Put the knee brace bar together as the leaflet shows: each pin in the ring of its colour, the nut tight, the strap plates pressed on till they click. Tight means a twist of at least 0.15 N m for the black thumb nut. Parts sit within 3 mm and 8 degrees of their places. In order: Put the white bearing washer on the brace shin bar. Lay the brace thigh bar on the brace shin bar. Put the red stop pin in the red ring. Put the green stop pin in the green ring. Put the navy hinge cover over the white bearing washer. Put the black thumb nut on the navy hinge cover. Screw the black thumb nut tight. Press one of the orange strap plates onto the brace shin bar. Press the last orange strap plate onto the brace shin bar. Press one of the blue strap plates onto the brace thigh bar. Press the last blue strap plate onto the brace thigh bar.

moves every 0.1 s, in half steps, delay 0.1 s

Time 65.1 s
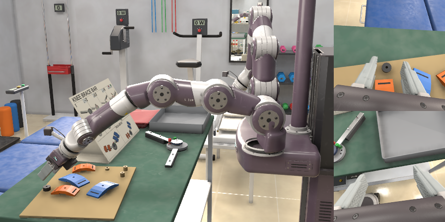C515 R561621701437576514522500598094e597514663 L400636555436572527539500592049e498562538

L496498495
hold
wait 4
L503498499
hold
hold
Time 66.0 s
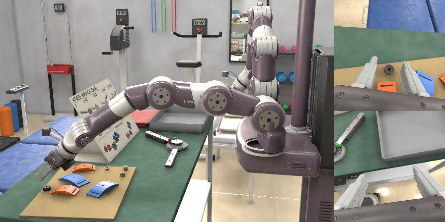C515 R561621702437576514522500598094e597514663 L398636554436572526538500593049e498563538

L498510504
L493524510501500498500
L492538512
L494546508501502498500
L497538505
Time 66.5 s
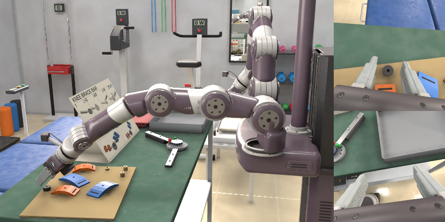C515 R561621702437577514522500598094e597514663 L397643556437573526538499593049e496569539

L499524502500500500500
L500510500
L503504499
hold
hold
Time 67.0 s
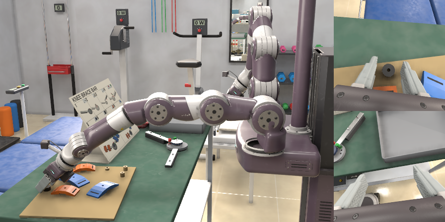C515 R561621702437576514522500598094e597514663 L396648556437573527538499592049e495576539

hold
L503498499500500500467
hold
hold
hold
L501490498
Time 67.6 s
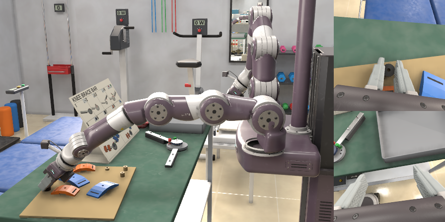C515 R561621702437576514522500598094e597514663 L396648556437573527538499592023e495576539

L501480498
L503464499
L503452499
L503452499
L503464499
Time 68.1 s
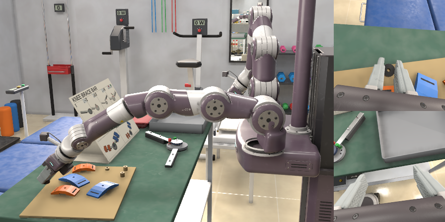C515 R561621702437576514522500598094e597514663 L396640556437573527538499592023e496570539

L503476499
L503488499
hold
hold
hold
L513496509500502500500
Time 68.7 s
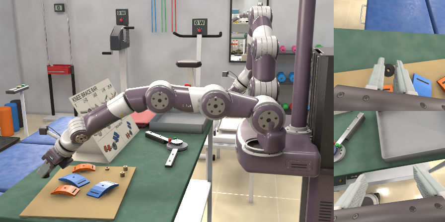C515 R561621702437576514522500598094e597514663 L396636556437573527538499592023e497567539

L527494521500506500500
L546492537500510500500
L565492552500514500500
L579492561500516500500
L585494566501518498500
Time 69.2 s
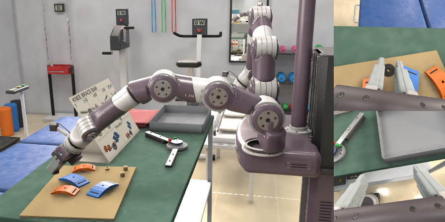C515 R561621702437577514522500598094e597514663 L405635564438573531544500590023e500557542

L587494567501518498500
L585494566500520500500
L587496567500520500500
L586496569501520498500
L586498569501518498500
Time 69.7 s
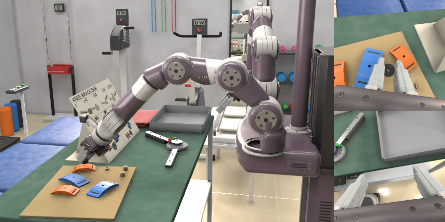C515 R561621702437577514522500598094e597514663 L428633582444572540558500581023e512546549

L586498569501518498500
L586498569501520498500
L587498567500520500500
L585498566500520500500
L584498568501520498500
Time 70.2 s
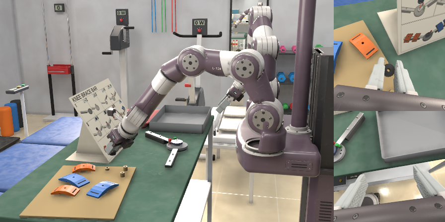C515 R561621702437577514522500598094e597514663 L450633601451572549571500570023e524542555

L586500569501520498500
L586500569503518499500
L587500567503518499500
L587500567500520500500
L586502569500520500500
